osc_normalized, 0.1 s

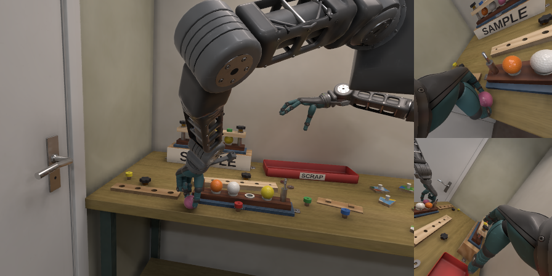R 355 -263 1097, 38 32 -87, 67 55 50, 96, tips 15 -12 123, 21 106 124, 4 106 125, -13 107 122. L 417 281 887, -2 0 -100, -94 34 1, 22, tips 15 -21 124, 15 -72 125, 7 -44 69, -10 -40 61. Base. Camera -126 874 1263, 63 -75 -22, -76 -65 6

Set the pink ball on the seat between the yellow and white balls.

[0.000, 0.000, 0.000, 0.000, 0.000, 0.000, -1.00, 0.000, 0.000, 0.000, 0.000, 0.000, 0.000, 0.000, 0.000, 0.000, 0.000, 0.000, 0.000, 0.000, 0.000, 0.063, 0.000, 0.001, -0.028, 0.85, 0.000, 0.000, 0.000, 0.000, 0.000, 0.000, 0.000, 0.000, 0.000, 0.000, 0.000, 0.000, 0.000, 0.000, 0.000]
